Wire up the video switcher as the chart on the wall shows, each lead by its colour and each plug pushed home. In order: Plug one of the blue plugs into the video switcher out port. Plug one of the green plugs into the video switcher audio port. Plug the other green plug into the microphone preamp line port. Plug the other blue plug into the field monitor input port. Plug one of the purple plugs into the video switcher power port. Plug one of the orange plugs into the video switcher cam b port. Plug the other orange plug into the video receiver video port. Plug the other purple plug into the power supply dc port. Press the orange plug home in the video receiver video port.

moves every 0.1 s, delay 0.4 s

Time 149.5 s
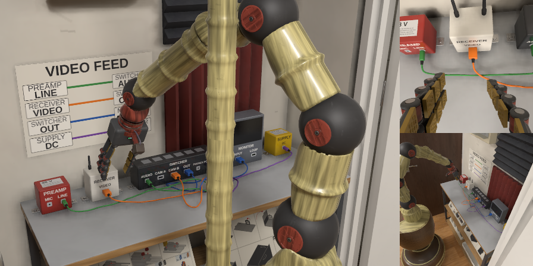C521 R441642551467588534584511553059e533528469

done
